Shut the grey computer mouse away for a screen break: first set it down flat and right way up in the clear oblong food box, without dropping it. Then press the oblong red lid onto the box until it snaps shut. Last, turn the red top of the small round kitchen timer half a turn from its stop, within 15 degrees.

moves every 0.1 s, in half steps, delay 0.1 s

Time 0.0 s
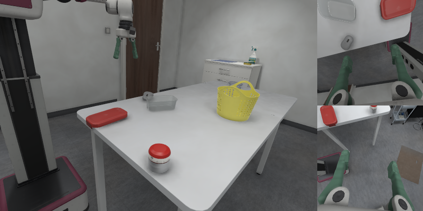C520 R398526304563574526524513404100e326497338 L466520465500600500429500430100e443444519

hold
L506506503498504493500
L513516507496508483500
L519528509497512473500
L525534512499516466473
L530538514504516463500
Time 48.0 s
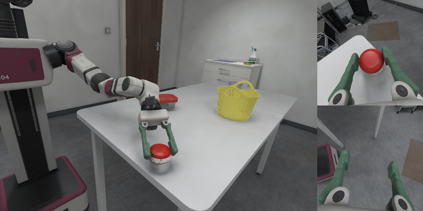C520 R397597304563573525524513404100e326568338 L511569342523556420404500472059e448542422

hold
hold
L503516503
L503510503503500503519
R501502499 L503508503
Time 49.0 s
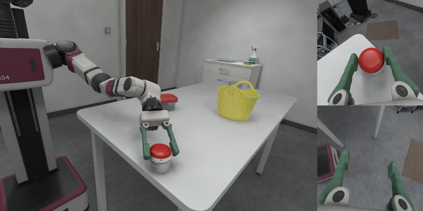C520 R398597303563574526524513404100e326568338 L511570342523557421404499472073e448543422

R499500501
hold
L500500500
hold
hold
L499496501
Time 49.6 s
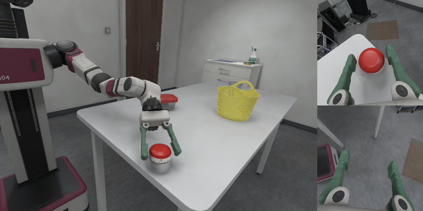C520 R398597304563574525524513404100e326568338 L511570342523557421404500472078e448542422

L499480507
L496460516500500500522
L489446536
L485442552
L485452552
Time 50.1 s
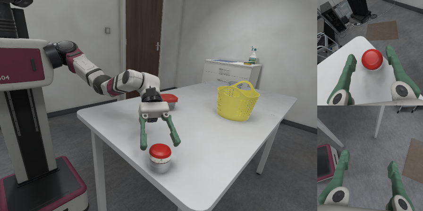C520 R397597303563574526524513404100e326568338 L509559349523557421404500472078e450548429

L488462540500502500500
L491480522
hold
L500500500
hold
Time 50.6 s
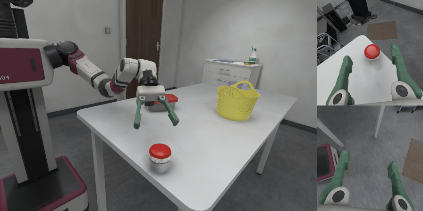C520 R398597304563574526524513404100e326568338 L507554355523557421404500472100e452551433

hold
hold
hold
hold
hold
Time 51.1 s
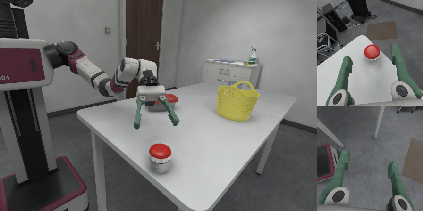C520 R398597304563574526524513404100e326568338 L507554355523557421404500472100e452550433

hold
hold
hold
hold
hold
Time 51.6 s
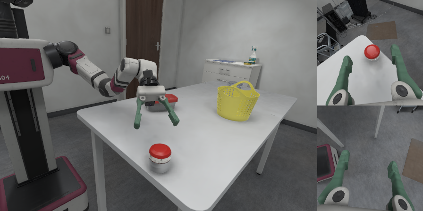C520 R398597304563574526524513404100e326568338 L507554355523557421404500472100e452550433

done
